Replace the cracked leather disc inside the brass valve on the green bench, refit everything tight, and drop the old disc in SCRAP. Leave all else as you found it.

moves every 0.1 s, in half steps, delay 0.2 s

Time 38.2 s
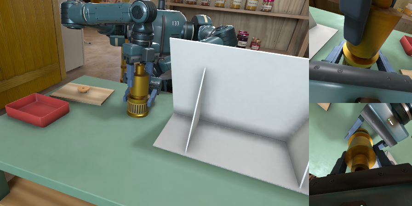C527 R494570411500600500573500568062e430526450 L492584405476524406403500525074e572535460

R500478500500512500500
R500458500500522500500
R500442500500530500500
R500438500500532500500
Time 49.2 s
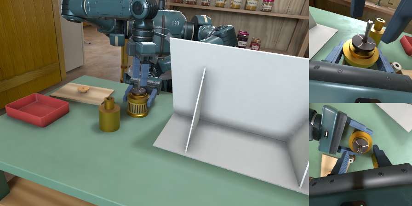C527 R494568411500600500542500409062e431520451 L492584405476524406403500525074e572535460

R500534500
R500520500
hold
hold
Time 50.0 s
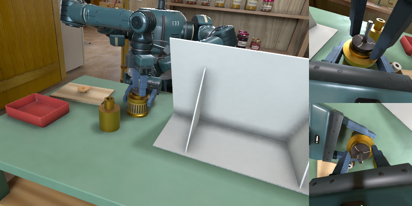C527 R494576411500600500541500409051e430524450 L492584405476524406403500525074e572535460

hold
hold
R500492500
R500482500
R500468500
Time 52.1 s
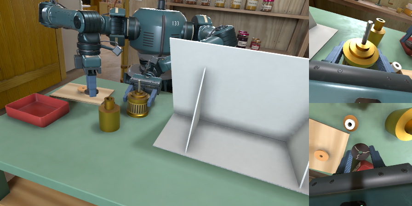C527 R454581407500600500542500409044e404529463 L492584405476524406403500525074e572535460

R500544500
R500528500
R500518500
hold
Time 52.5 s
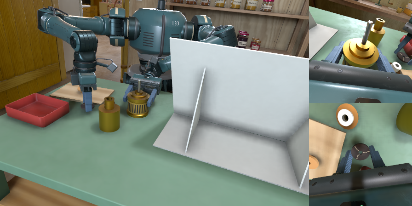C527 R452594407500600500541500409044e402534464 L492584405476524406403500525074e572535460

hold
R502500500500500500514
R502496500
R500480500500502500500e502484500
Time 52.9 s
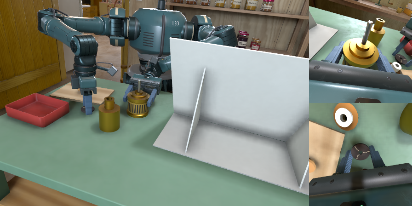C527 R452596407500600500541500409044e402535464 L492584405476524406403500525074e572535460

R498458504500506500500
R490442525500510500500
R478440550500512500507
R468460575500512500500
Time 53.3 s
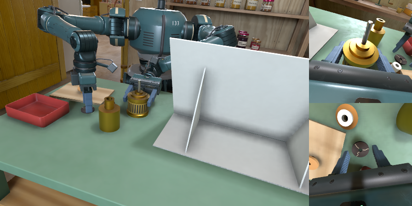C527 R452592408500600500540500408058e402533464 L492584405476524406403500525074e571535460

R462484590500512500500
R458494598500512500500
R460498596502510500500
R470498575502508500500
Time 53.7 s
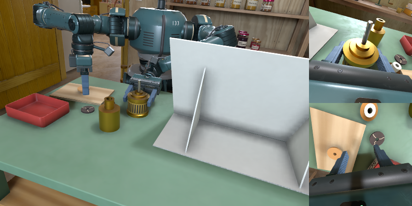C527 R446583422500600499531499405065e392532475 L492584405476524406403500525074e571535460

R478498552502506500500
R488500527
hold
hold
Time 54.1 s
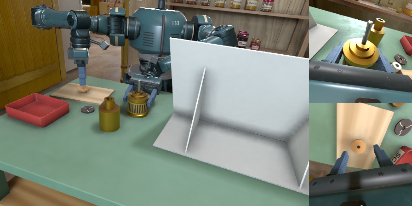C527 R439582439500600499525499403065e383535489 L492584405476524406403500525074e572535460

hold
R500520498500500500496
R502538496
R502544496
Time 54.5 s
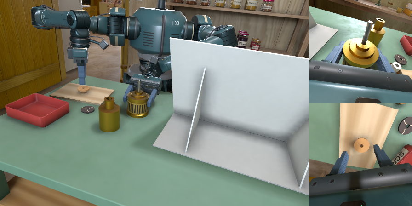C527 R438582440500600500525500403065e383535490 L492584405476524406403500525074e571535460

R502540496
R500524498
R500508500
hold
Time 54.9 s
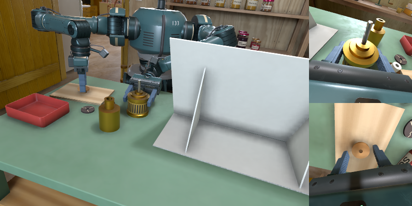C527 R439591439500600500525500403061e383537490 L492584405476524406403500525074e572535460

R500500500500500500482
hold
hold
hold
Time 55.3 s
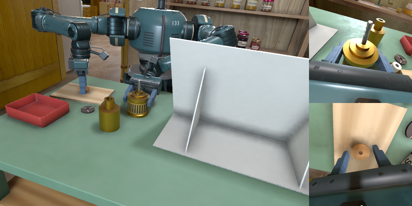C527 R439592439500600500525500403057e383538490 L492584405476524406403500525074e571535460

hold
hold
R502476500
R506450497500498500500
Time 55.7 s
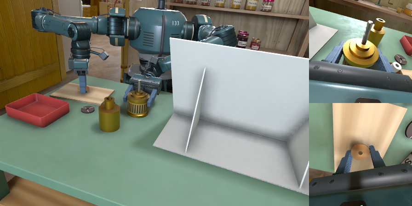C527 R439592439500600500525500403045e383538490 L492584405476524406403500525074e571535460

R521428488500494500500e516468477
R540418478500492500500
R565426466500492500500
R585448457500492500500
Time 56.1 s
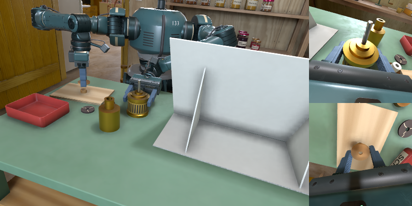C527 R441583438500600500527500404045e384534487 L492584405476524406403500525074e572535460

R594464452500492500500
R594472452500494500500
R596474452500494500500
R596476452500492500500
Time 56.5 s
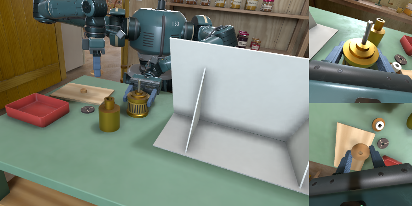C527 R457570429500600500533500405045e396526472 L492584405476524406403500525074e572535460

R596476452500492498500
R594476452498494498500e590476454
R588480454498494500500e589478462
R573488462498494500500e578488471
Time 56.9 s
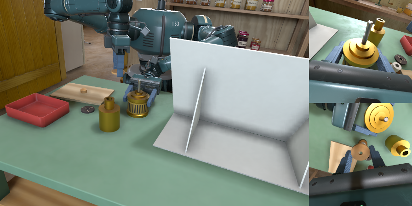C527 R478565419500600501538501407045e415520458 L492584405476524406403500525074e572535460

R546510476e547502482
R519524488
R504520496
hold
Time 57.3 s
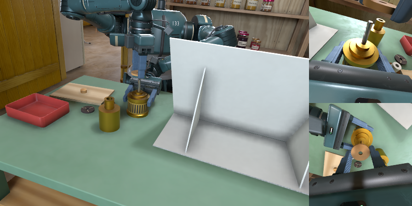C527 R494563411500600500541500409045e431518452 L492584405476524406403500525074e571535460

hold
hold
R500504500
R500510500
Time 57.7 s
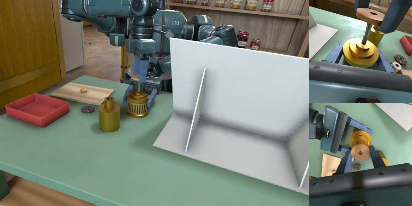C527 R494565411500600500541500409045e431519451 L492584405476524406403500525074e571535460

R500514500
R500514500
R500518500
R500524500
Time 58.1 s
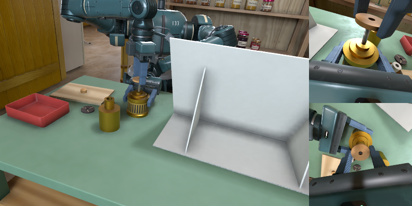C527 R494567411500600500541500409045e431520451 L492584405476524406403500525074e571535460

R500528498
R500530498
R500528500
R500524502
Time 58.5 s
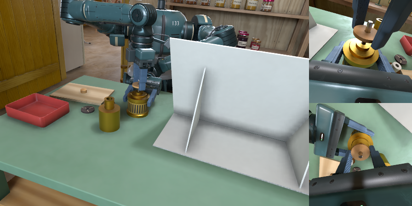C527 R494572411500600500541500409045e430522451 L492584405476524406403500525074e571535460

R500514500
hold
R500500500
hold
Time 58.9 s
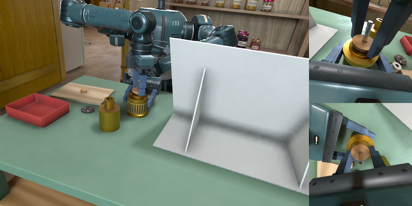C527 R494577411500600500541500409045e430524450 L492584405476524406403500525074e571535460

R500500500500498500513
hold
hold
hold
R500496500
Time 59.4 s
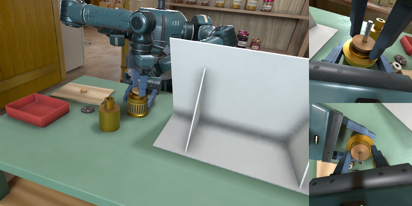C527 R494577411500600500542500409057e430524450 L492584405476524406403500525074e571535460

R500480500
R500460500
R500442500
R496436500500502500506
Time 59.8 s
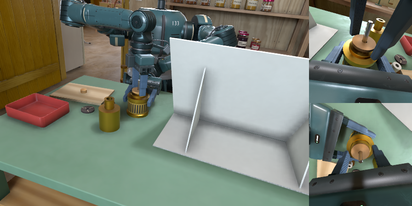C527 R494575411500600500542500409058e430523450 L492584405476524406403500525074e571535460

R470460507
R443496515
R423528519
R417546519e424520531
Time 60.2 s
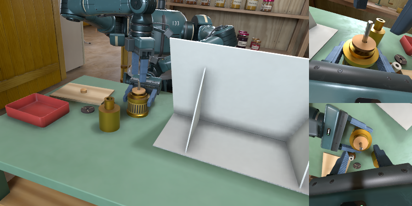C527 R492564411500600499541499409064e429519452 L492584405476524406403500525074e571535460

R417556519
R427556518
R453554512
R480544506
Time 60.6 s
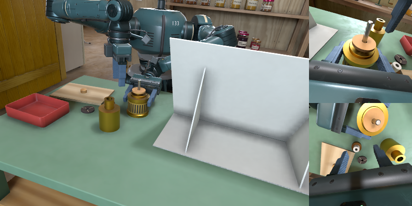C527 R475572415500600499541499409064e413523458 L492584405476524406403500525074e572535460

R494524501
R498508500
hold
hold
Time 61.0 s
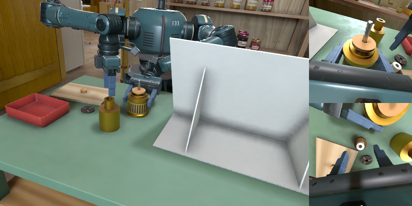C527 R468581417500600500541500409064e407528461 L492584405476524406403500525074e572535460

R500516500500500500494
R500534500
R500548500
R500550500
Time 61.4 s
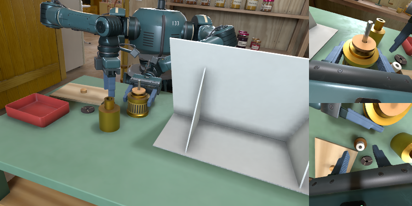C527 R468584417500600500541499409058e407528461 L492584405476524406403500525074e572535460

R500546500
R500538500
R500522500
hold
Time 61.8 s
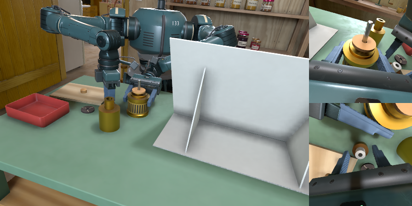C527 R468594417500600500541500409058e407533461 L492584405476524406403500525074e572535460

hold
R500500500500498500479
hold
hold
hold
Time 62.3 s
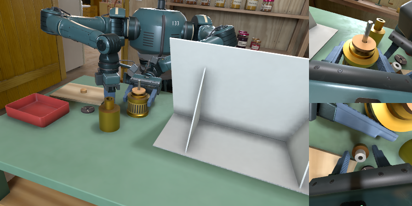C527 R468595417500600500541499409053e407534460 L492584405476524406403500525074e572535460

hold
hold
R500476500500502500496
R500450500e500474504
R504420500500500500500e504462504
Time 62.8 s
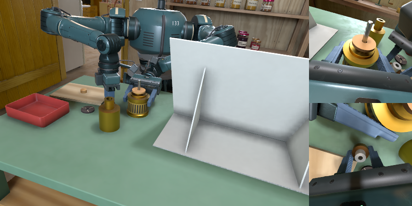C527 R468595417500600500542499409040e407534460 L492584405476524406403500525074e572535460

R508402497e512456501
R526396494
R545406488
R569426482
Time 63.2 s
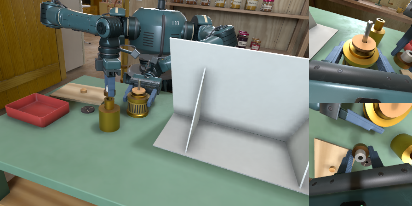C527 R469580417500600500541500409040e408527461 L492584405476524406403500525074e572535460

R586442479
R588462478
R577476481
R549502488
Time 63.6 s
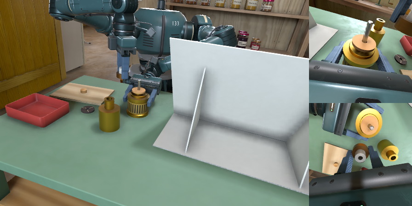C527 R483564413500600500541500409039e421519455 L492584405476524406403500525074e571535460

R522522494
R504520498
hold
hold
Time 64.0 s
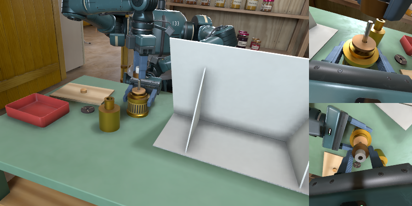C527 R494563411500600500541500409039e431518451 L492584405476524406403500525074e572535460

hold
R500502500
R500506500
R500510500
R500510500
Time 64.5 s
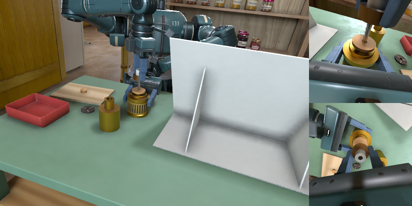C527 R494564411500600500541500409039e431519451 L492584405476524406403500525074e572535460

R500512500
R500512500
R500510500
R500510500
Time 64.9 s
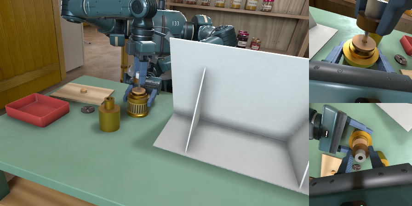C527 R494567411500600500541500409039e431520451 L492584405476524406403500525074e572535460

R500510500
R500512500
R500510500
R500510500
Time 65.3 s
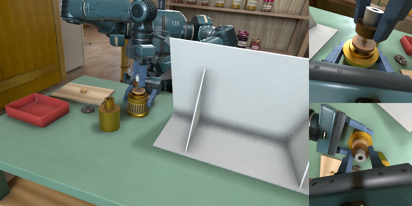C527 R494569411500600500541500409039e431521451 L492584405476524406403500525074e572535460

R500510500
R500510500
R500510500
R500512500
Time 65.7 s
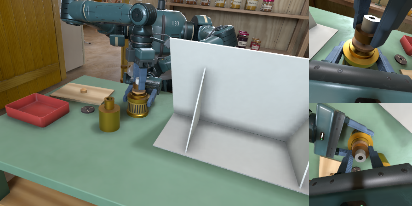C527 R494572411500600500541500409039e430522451 L492584405476524406403500525074e572535460

R500512500
R500508500
hold
hold
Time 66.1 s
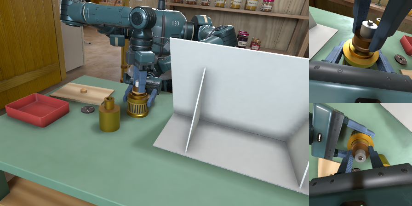C527 R494574411500600500541500409040e430523450 L492584405476524406403500525074e572535460

R500500500 L500498500
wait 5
R500500500500500500516
hold
hold
hold
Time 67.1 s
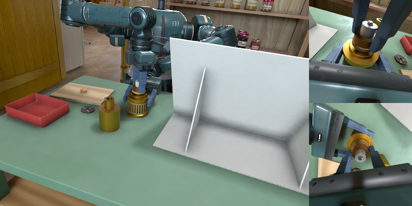C527 R494574411500600500541500409047e430523450 L492584405476524406403500525074e572535460

R500490500500494500500
R500472500500484500500
R500454500500474500500
R500446500502468500500
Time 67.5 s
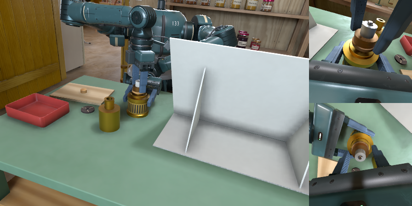C527 R494572411500600500544500410055e430523450 L492584405476524406403500525074e572535460

R493450493502464500525
R480466476500464500500
R468486459500466500500
R457498445500466500500
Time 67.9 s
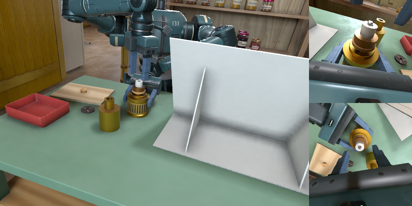C527 R493562409500600500565500424063e432520451 L492584405476524406403500525074e572535460

R453506440500464500500
R450508436500464500500
R454512438500464502500
R455514442500464502500
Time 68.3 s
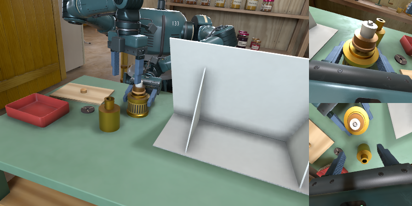C527 R484561397501600500582500443080e432521450 L492584405476524406403500525074e572535460

R466522457500466500500
R480532476498472500500
R493530491498482500500
hold
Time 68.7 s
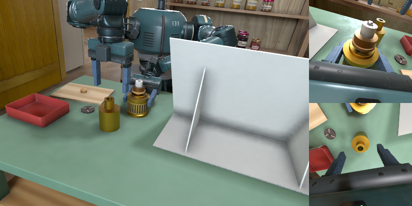C527 R476565386501600501594500466080e436524449 L492584405476524406403500525074e572535460

R500502498500498500500
hold
hold
R500518502500500500494
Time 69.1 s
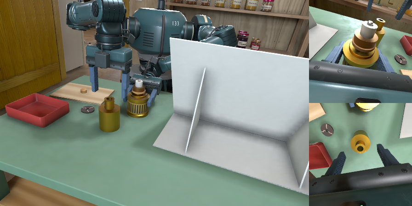C527 R475568385500600500596500471080e436526448 L492584405476524406403500525074e572535460

R500534500
R498546500
R500550500
R500554500
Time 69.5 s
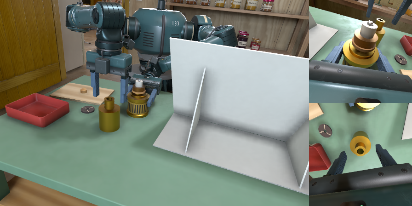C527 R475573385500600501596500471074e435528448 L492584405476525406403500525074e572535460

R500552500
R500546500
R500536500498500500500
R500522500
